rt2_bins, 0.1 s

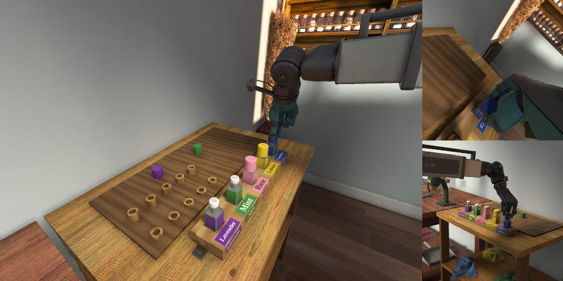R 621 -145 98, 0 16 -99, 11 -98 -15, 23, tips 15 28 122, 23 66 123, 6 66 122, -8 28 64, -17 31 56. Camera 498 428 367, 47 -75 -46, -85 -52 -2

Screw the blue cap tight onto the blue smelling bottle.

0 128 128 128 126 128 86 233 128 128 128 128 128 128 128 128 128 128 128 128 128 128 128
